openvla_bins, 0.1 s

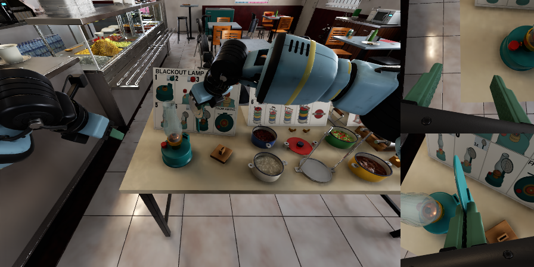R 2 -98 518, -30 26 92, 83 -39 39, 2. L -268 -3 432, -2 22 97, 96 27 -4, 66. Base. Head 0 43. Camera 1368, 0 -73 -69

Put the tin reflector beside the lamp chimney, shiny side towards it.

120 127 129 127 115 116 0 128 128 128 128 128 128 153 128 128 128 128 128
